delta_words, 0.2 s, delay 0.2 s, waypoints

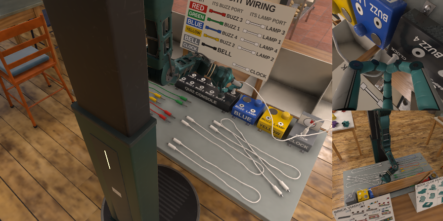R 313 700 862, 69 68 25, -60 34 73, 0, tips 0 -10 137, 5 3 134, -9 5 138. Base. Camera 781, 0 70 71, 100 -1 0

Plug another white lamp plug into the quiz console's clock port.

R left 2 down 9 near 2 tipleft 1 open 13t500519484i480489480m525486474 B500500500
